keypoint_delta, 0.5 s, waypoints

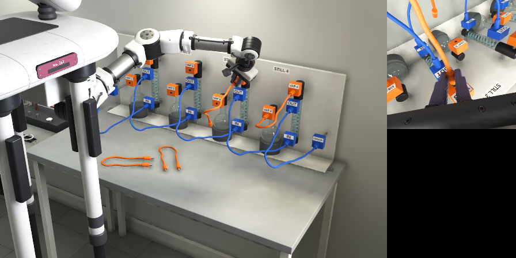R 167 683 1793, -16 78 60, -74 -50 45, 14. Base. Camera 999, 0 44 90, 100 -1 0

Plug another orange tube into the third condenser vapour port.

R507499512489494506510507493
